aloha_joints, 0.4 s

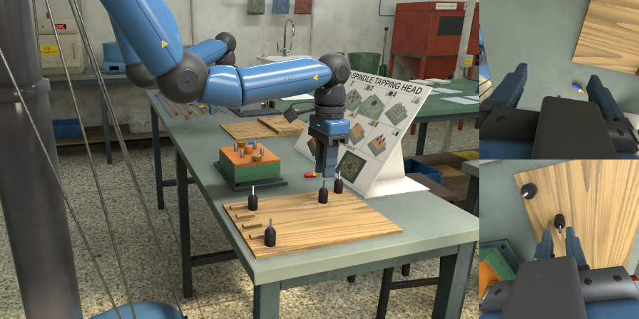R joints -11 22 74 0 -96 1, 563 -119 88, 0 0 -100, 17 -98 0, 22. L joints 35 5 103 0 -108 66, 392 434 114, 0 -1 -100, 98 20 0, 94. Torso joints 770. Base. Camera 251 -948 415, 13 94 -33, 99 -14 0
[0.614, 0.087, 1.796, 0.005, -1.885, 1.159, 1.00, -0.199, 0.390, 1.296, -0.003, -1.684, 0.023, 0.23, 0.770, 0.000, 0.000, 0.000]

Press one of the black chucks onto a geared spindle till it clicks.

[0.614, 0.087, 1.796, 0.005, -1.885, 1.159, 1.00, -0.193, 0.399, 1.181, 0.004, -1.585, 0.018, 0.23, 0.770, 0.000, 0.000, 0.000]
